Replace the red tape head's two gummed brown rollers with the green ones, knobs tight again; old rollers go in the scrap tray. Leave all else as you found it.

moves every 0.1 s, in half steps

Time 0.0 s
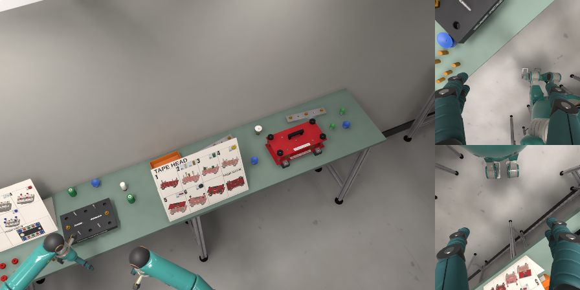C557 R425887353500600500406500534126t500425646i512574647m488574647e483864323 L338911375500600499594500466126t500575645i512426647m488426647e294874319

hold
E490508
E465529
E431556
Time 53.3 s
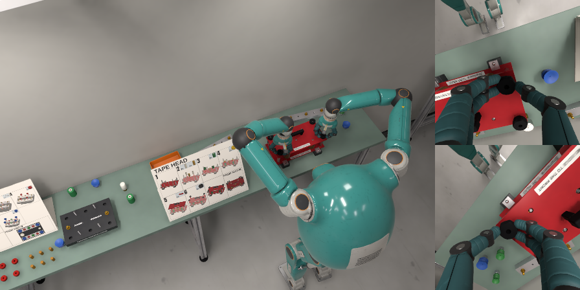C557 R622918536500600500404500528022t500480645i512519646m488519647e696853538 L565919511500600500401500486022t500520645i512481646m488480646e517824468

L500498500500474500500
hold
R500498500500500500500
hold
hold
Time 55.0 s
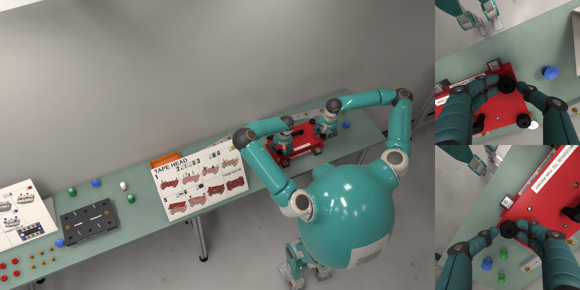C557 R622918536500600500415500552030t500476645i512523646m488523646e696852538 L565919512500600500401500513030t500524645i512477646m488477646e516825468

R498500499499604502500t500495500m500506500 L500502500497604501500t500504500m500496500
R501500498497604501500i500504500m500504500 L502500501499604502500t500503500i500497500m500497500
R500500500498606499500t500499500i500501500m500501500e498490499 L501498503499604502500e491514501
R500500500500606500500 L502500501497604501500
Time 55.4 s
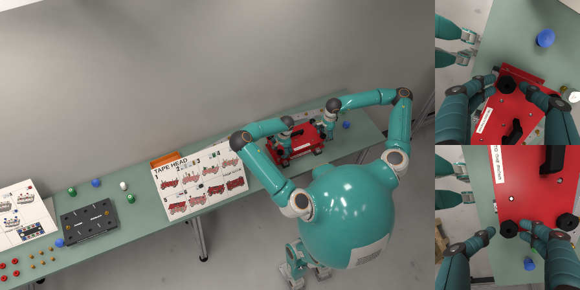C557 R622918535500600500467500594040t500471645i512528646m488528646e696850538 L565919512500600500431500572038t500528645i512473646m488473646e513829468

R498500499500604500500 L500500500497606501500
R498500499500604500500 L500502500498606499500e491514501
R497498501500604500500e496488498 L502500501500604500500
R499500502499604502500 L503498499499604502500
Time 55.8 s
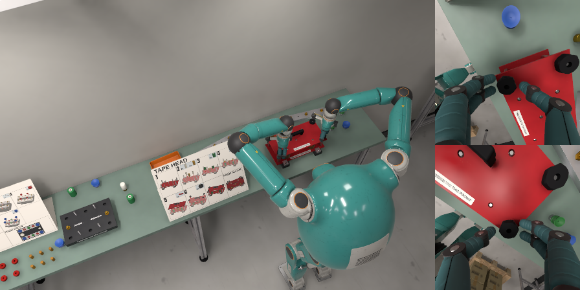C557 R622918535500600500551500586040t500471645i512528646m488528647e695849538 L566919512500600500511500599039t500529645i512472646m488473646e511832468

R499498502499606502500 L503498499499604502500
R500502500498606499500 L500502500497604501500
R498500499500598500500e496488500 L500500500497598501500
R500498500500560500500 L500498500500562500500
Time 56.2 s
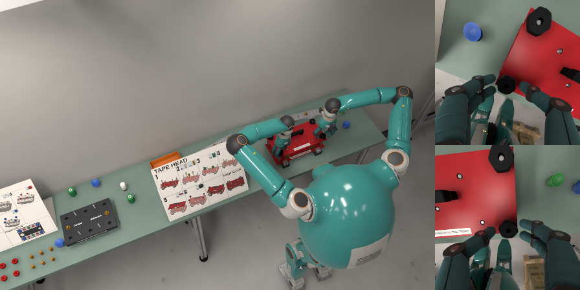C557 R622918536500600500594500535040t500471645i512528646m488528647e695847537 L566919512500600500571500571039t500529645i512472646m488473646e510836469

R500498500500522500500
L502498501500504500500
hold
hold
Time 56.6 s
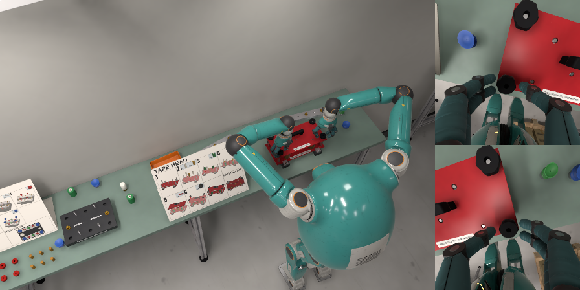C557 R621918536500600500599500517040t500471645i512528646m488528647e695847537 L566919512500600500583500556039t500529645i512472646m488473646e510837469

hold
hold
R500502500
hold
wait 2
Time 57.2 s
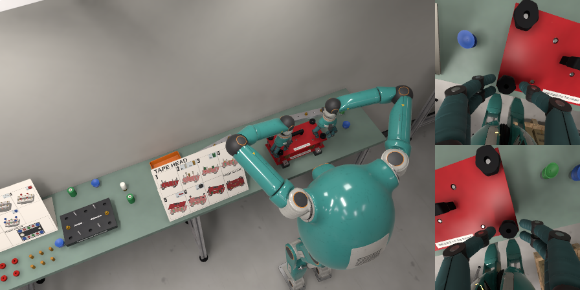C557 R621918536500600500598500517040t500471645i512528646m488528647e695847537 L566919512500600500583500556039t500529645i512472646m488473646e510837469

R502500501t500507500i500492500m500492500 L498500499500498500500t500492500i500508500m500508500
R502500501500498500500t500511500i500488500m500488500 L498500499500496500500t500489500i500512500m500511500
R502500501500494500500t500511500i500488500m500488500 L501500498500494500500t500489500i500512500m500511500
R500500500500490500500t500501500i500499500m500498500 L500500500500490500500t500498500i500501500m500501500
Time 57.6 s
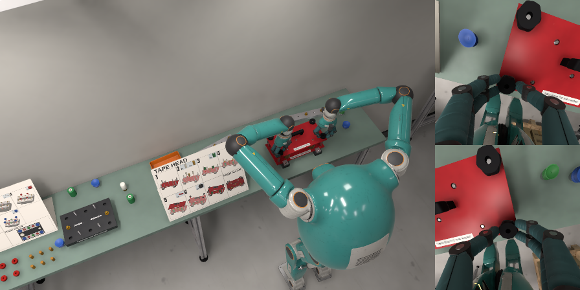C557 R622918536500600500598500520025t500478646i512520647m488520647e695847537 L566919512500600500581500559024t500522646i512480647m488480647e509837469

R500502500500482500500t500507497i500496498m500496498 L500500500500484500500t500492497i500504498m500504498
R500502500500470500500t500515493i500490495m500490495 L500502500500472500500t500485493i500510495m500510495e504490500
R500500500500436500500t500518493i500487495m500488495 L500500500502440501500t500482492i500512495m500513495
R503498499500402500500 L498498499503410499500t500481492i500514495m500514495
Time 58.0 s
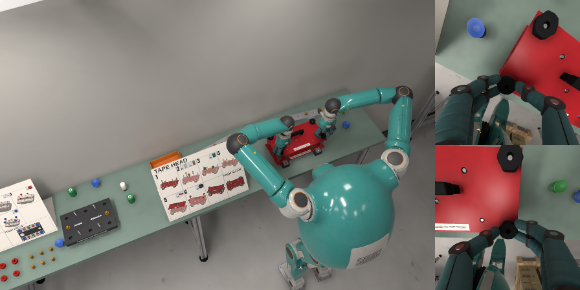C557 R622918536500600500584500554023t500479645i512519646m488519646e695848538 L566919512500600500556500583022t500520645i512481646m488481646e510835469

R503498499502384501500t500518493i500487496m500487496e503504499 L498498499503396499500
R503498499502382501500 L498498499501392498500
R503498499503382499500 L498498499501392498500e510480497
R503498499501380498500 L498498499503392499500
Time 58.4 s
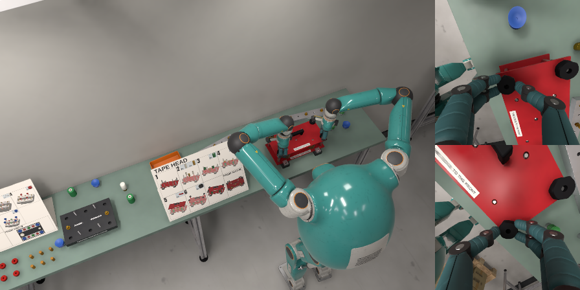C557 R622918536500600500513500599022t500480645i512519646m488519646e696849538 L565919512500600500481500598022t500520645i512481646m488481646e512832468

R502496501501380498500 L498498499502392501500
R502498501500382500500e504502500 L498496499501392498500
R502498501500382500500 L499496497503392499500e512478496
R502496501500380500500 L499496497503392499500
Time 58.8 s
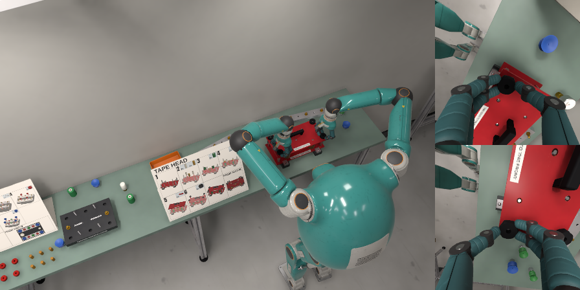C557 R622918536500600500432500573022t500480645i512520646m488519646e696850538 L565919512500600500416500554022t500520645i512481646m488481646e514828468

R502496501500380500500 L499498497501392498500
R502496501502390501500 L499496497501400498500e516476498
R502492501502430501500 L501492498502436501500
R500492500500474500500 L500490500
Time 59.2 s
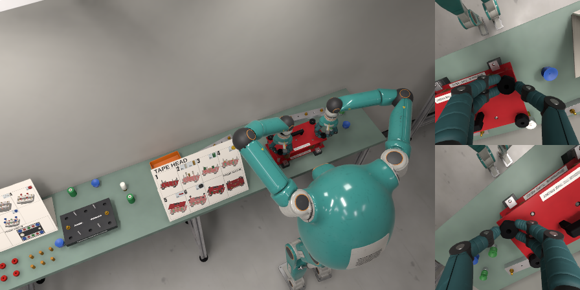C557 R623917536499600500402499517022t500480644i512520646m488520646e697852538 L565918511500600500400500499022t500520645i512481646m488481646e516823467

R500492500 L500492500500496500500
hold
hold
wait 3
L500502500
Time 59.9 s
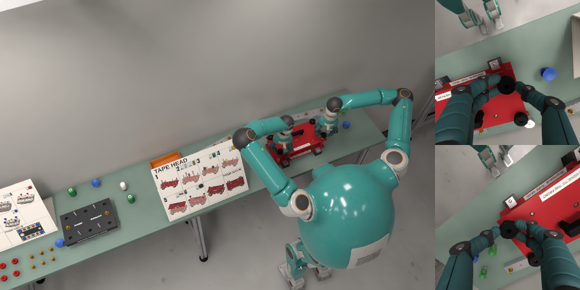C557 R623916536500600500402500517022t500480644i512520646m488520646e697852538 L565917511500600500400500499022t500520645i512481646m488481646e516823467

hold
hold
hold
R500486500500510500500i500485495m500486495 L500492500500502500500
R500470500500524500500 L500486500500504500500
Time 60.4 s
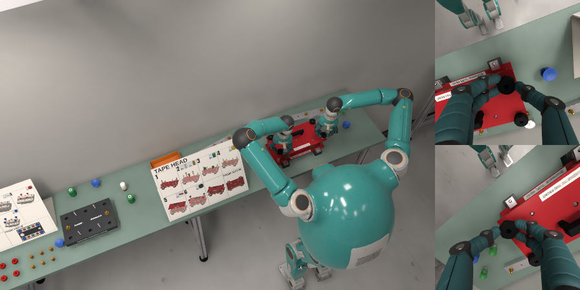C557 R623915536500600500402500520022t500480645i512520646m488519646e697851538 L565917511500600500400500499022t500520645i512481646m488481646e516823467

R500450500500550500500e499466491 L500480500500512500500
R501436503500576500500e500456489 L500478500500520500500
R502422505500592500500e501454487 L497472501500530500500
R503422508498602499500e501458487 L492472499497538501500
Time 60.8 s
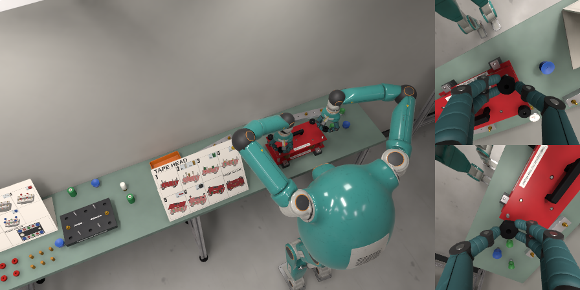C557 R623904536500600501419499558022t500480645i512519646m488519646e697843536 L565913511500600500401500510022t500520645i512481646m488481646e515822465

R504416517500606500500e502452484 L478472502499544502500
R509420525498606499500e505456483 L464484505500550500500
R514434540497606501500e506468485 L452498506498554499500
R517452554500606500500e507476488 L449504508499558502500
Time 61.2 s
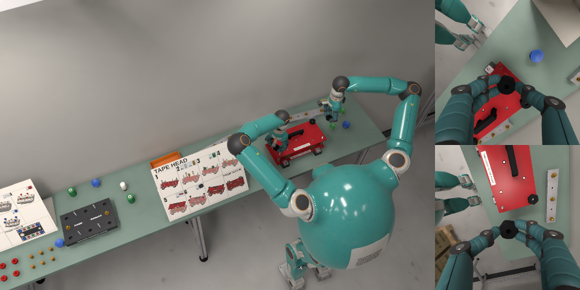C557 R625885542500600500493500600022t500480645i512519646m488519646e698834532 L558908512500600500412500548022t500520645i512481646m488481646e510824460

R521496560500606500500e509494495 L457522504499558502500
R520534558500606500500e508508501 L465534505499558502500
R514560545500606500500e507514503 L477544504499558502500
R510576530500606500500 L486550503499556502500
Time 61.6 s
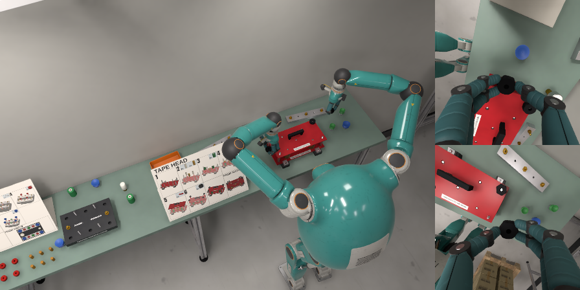C557 R629890554500600499566500575022t500480645i512519646m488519646e700835532 L550915513500600500441500581022t500520645i512481646m488481646e506830460

R506582517500606500500 L493554501500544500500
R506586513500606500500 L496560500500528500500
R502582512502606501500 L497560501500514500500
R501582507502606501500e494520509 L499560502
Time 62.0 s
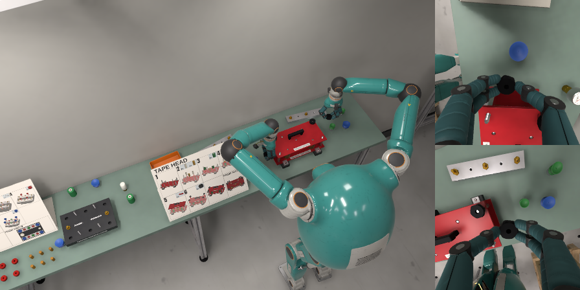C557 R630908557500600500600500506022t500480645i512519646m488519646e700841534 L549928513500600500461500592022t500520645i512481646m488481646e504837463

R502584505500606500500e492520510 L500554500
R502584505499606502500e489524511 L500548500
R501586503499606502500 L500540500
R499582502500602500500 L500534500
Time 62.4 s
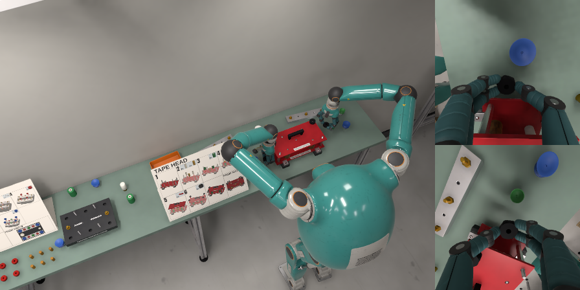C557 R630927558500600500575500433022t500480645i512519646m488519646e698846536 L549938513500600500461500592022t500520645i512481646m488481646e505842466

R500576500500580500500 L500526500
R500566500500554500500 L500522500
R500548500500528500500 L500516500
R500532500 L500512500
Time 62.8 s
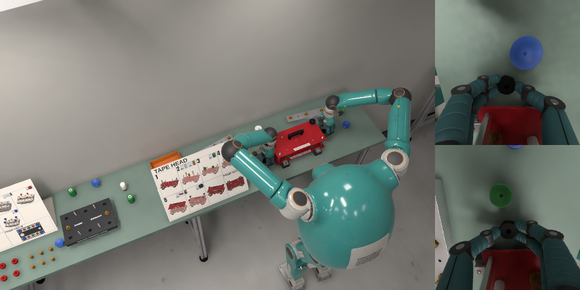C557 R630941558500600500539499408022t500480645i512519646m488519646e695852539 L549943513500600500461500592022t500520645i512481646m488481646e505845467

R500516500 L500506500
R500504500502500501500
hold
R500502500
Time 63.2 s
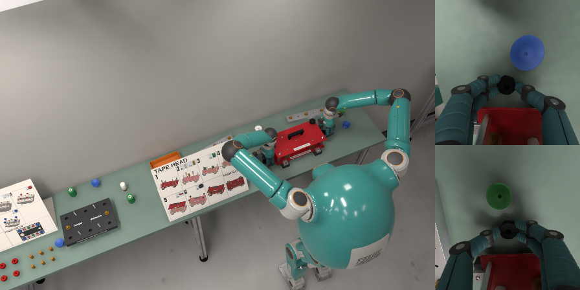C557 R630943558500600500539500408022t500480645i512519646m488519646e695853539 L549944513500600500461500592022t500520645i512481646m488481646e505846468

Rt500513495i500489496m500489496 Lt500486495i500511497m500510497
R500500500t500504499i500496499m500496499 Lt500495498i500504499m500504499
Rt500499500i500501500m500501500 L500502500t500501500i500499500m500499500
Rt500498500i500502500m500502500 Lt500502500i500498500m500498500
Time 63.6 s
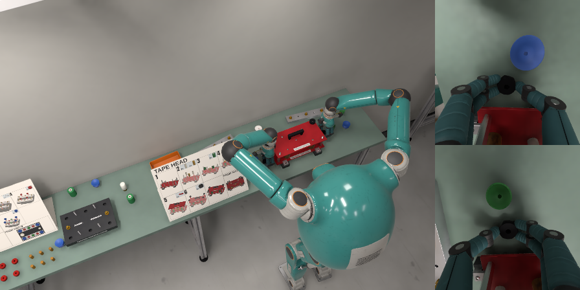C557 R630943558500600500539500408024t500479645i512520646m488520646e695853539 L549944513500600500461500592024t500521645i512480646m488480646e505846468

Rt500497500i500503500m500504500 Lt500503500i500497500m500497500
Rt500497500i500504500m500504500 L500500500t500504500i500496500m500496500
R500496500t500488500i500513500m500512500 L500496500t500512500i500487500m500488500
R500490500 L500482500i500489500
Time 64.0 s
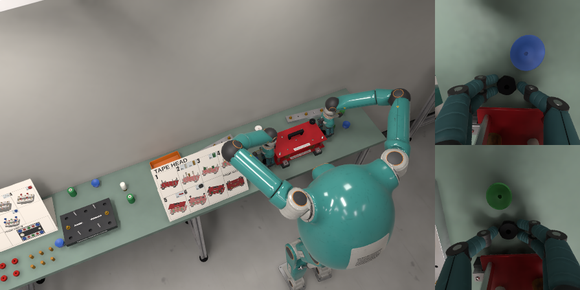C557 R630943558500600500539500408035t500474645i512526646m488526646e695853539 L549944513500600500461500592035t500527645i512475646m488475646e505846468

R500484500i500508500 L500466500500504500500
R500478500t500497500i500503500 L500442500500526500500m500496500
R500472500500502500500 L500424500499554502500
R500462500500516500500e504476495 L501404498497580501500m500499501
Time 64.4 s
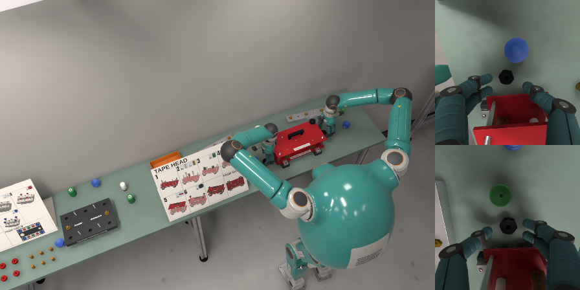C557 R630938558500600501538501408051t500466645i512533646m488533646e696851538 L549932514500600501480499598050t500534645i512467646m488467646e504840464

R501456498498530499500e503470493 L502392501497596501500e497454471
R501448498498542499500 L501386503497604501500e500456472
R500440500500550500500 L501384503497606501500e502464475
R500438500500556500500 L503386503497606501500e504470480
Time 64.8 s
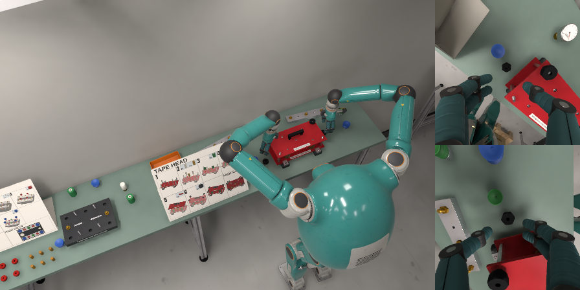C557 R630927558500600500510500400051t500466645i512533646m488534646e697844536 L549908514500600500552500585051t500535645i512467646m488466647e503831458

R500432500500560500500 L503384508497608501500
R500430500500560500500 L504386510497608501500
R497430501498560499500 L506386513497606501500
R491430501497562501500 L507386520497606501500
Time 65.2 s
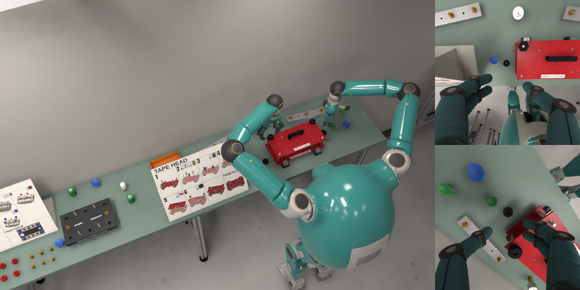C557 R630912558500600500466500406051t500466645i512533646m488534646e698837533 L550883516500600500597500523051t500535645i512467646m488466647e506826456

R487432501500562500500 L510394530497608501500e534476527
R477436504500560500500 L515432554497608501500e543490548
R464444505500560500500 L521480571497608501500e545512564
R449464508500560500500 L519544566497606501500e528538559
